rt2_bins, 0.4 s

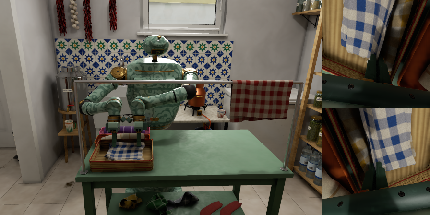R 519 -218 46, 31 0 -95, 95 1 31, 3. L 518 -90 49, 31 0 -95, -95 -1 -31, 3. Base. Camera 1602 -26 596, -95 5 -30, 4 100 2

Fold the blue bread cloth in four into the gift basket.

0 128 128 128 128 131 128 214 128 128 128 128 129 128 212 128 128 128
